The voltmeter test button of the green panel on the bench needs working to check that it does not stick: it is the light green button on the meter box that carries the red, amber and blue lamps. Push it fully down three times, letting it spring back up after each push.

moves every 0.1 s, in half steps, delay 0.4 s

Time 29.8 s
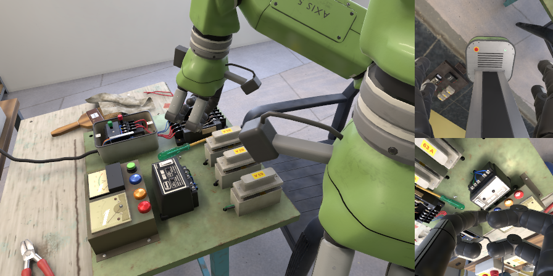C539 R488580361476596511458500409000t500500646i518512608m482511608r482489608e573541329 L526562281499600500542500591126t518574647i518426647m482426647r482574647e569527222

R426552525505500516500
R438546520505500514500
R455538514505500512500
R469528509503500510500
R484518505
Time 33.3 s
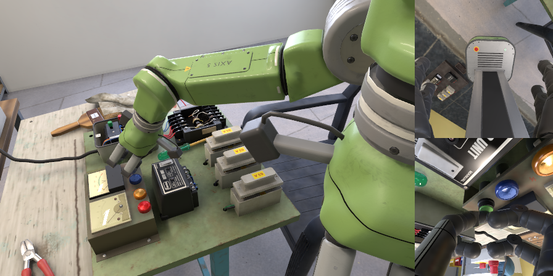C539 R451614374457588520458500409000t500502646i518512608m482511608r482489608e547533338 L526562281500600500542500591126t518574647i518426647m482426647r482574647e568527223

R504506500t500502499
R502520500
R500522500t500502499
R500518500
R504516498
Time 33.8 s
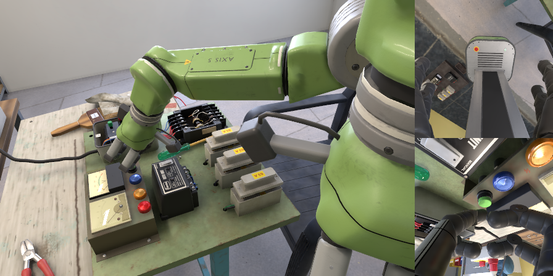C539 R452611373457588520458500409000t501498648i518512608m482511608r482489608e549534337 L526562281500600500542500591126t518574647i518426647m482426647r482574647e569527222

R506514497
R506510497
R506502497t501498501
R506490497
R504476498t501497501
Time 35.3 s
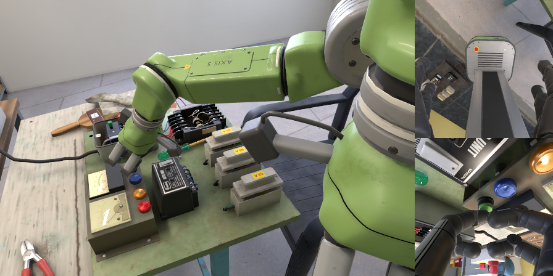C539 R451614374457588520458500409000t500501646i518512608m482511608r482489608e547533338 L526562281500600500542500591126t518574647i518426647m482426647r482574647e568527222

R508492497t501498502
R510470495
R515436493
R525412488t500499500
R541406482t500500499
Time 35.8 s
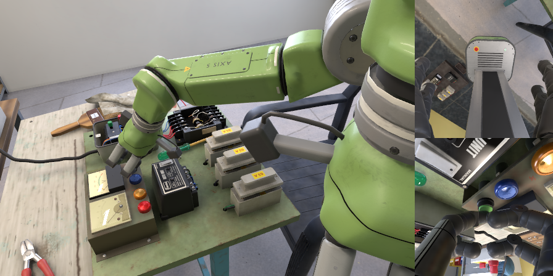C539 R451614374457588520458500409000t500501646i518512608m482511608r482489608e547533337 L526562281500600500542500591126t518574647i518426647m482426647r482574647e568527223

R550414477
R562426472
R566438470t500501500
R560454473
R546470480
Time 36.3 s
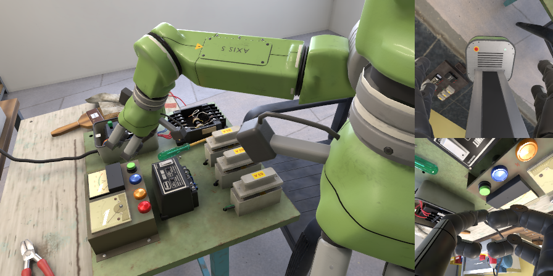C539 R456598371457588520458500409000t500499647i518512608m482511608r482489608e556539334 L526562281500600500542500591126t518574647i518426647m482426647r482574647e569527222

R527484488
hold
hold
hold
Rt500496502i500500504m500501504r500499504
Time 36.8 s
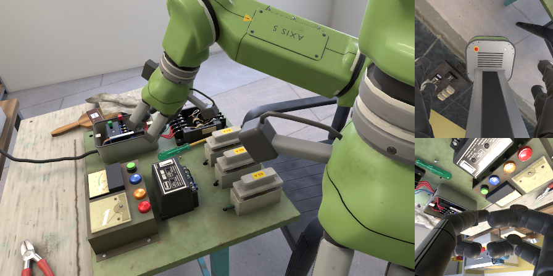C539 R472584364457588520458500409000t501500647i518512608m482511608r482489608e571544328 L526562281500600500542500591126t518574647i518426647m482426647r482574647e568527223

Rt505480506i500509521m500509521r500491521
Rt511453507i500533537m500533537r500467537
Rt515438500i500550533m500550534r500450534
Ri500552517m500552517r500448517
hold
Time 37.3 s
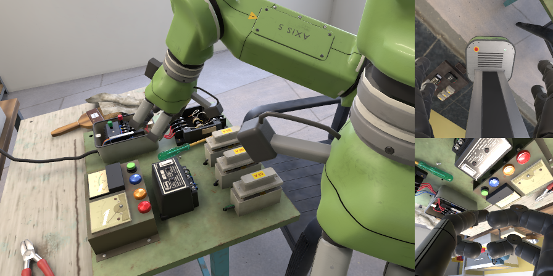C539 R472583364457588520458500409000t501498648i518512611m482512611r482488611e571544328 L526562281500600500542500591126t518574647i518426647m482426647r482574647e568527223

Rt504486495m500516498r500484498
Ri500505499
hold
hold
hold
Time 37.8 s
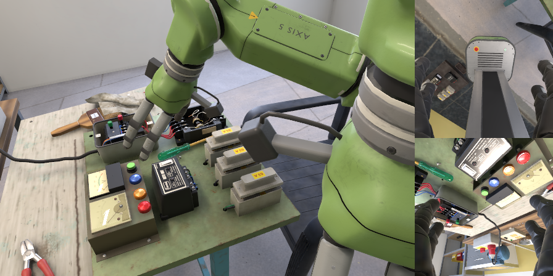C539 R472583364457588520458500409119t516434650i518569648m482568648r482431648e571544328 L526562281500600500542500591126t518574647i518426647m482426647r482574647e568527223

hold
hold
hold
hold
hold
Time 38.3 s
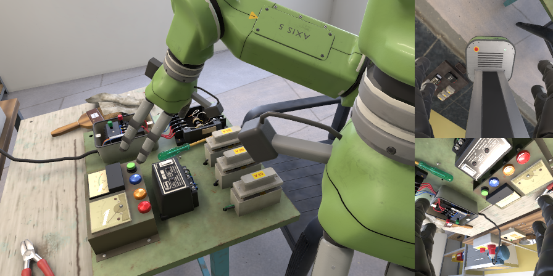C539 R472583364457588520458500409126t519426647i518574647m482574647r482426647e571544328 L526562281500600500542500591126t518574647i518426647m482426647r482574647e568527223

hold
hold
hold
hold
hold
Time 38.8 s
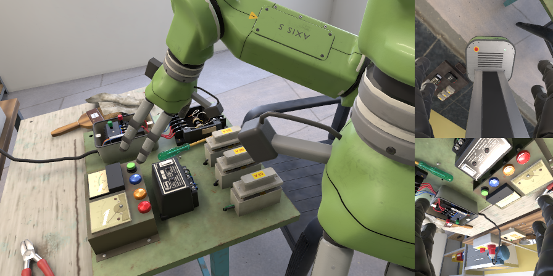C539 R472583364457588520458500409126t519426647i518574647m482574647r482426647e571544328 L526562281500600500542500591126t518574647i518426647m482426647r482574647e568527223

done
